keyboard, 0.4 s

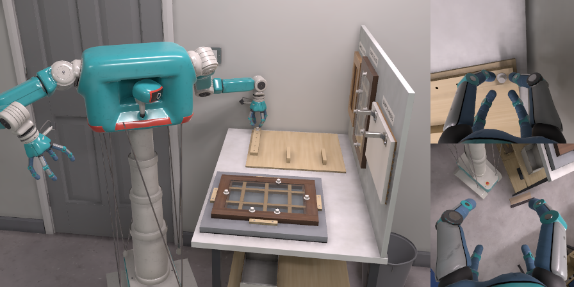R -530 700 1361, 39 91 17, 25 8 -96, 112, tips 0 -63 123, 63 0 123, 0 62 123, -63 0 123. L 211 907 2246, -1 100 1, -44 -1 90, 34, tips 0 24 123, 24 0 123, 0 -24 123, -24 0 123. Base. Camera 1769, 0 41 91, 100 1 0

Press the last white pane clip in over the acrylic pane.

L> f18 l1 x15 thumb 0 -5 0 index -5 0 0 middle 0 4 0 ring 4 0 0
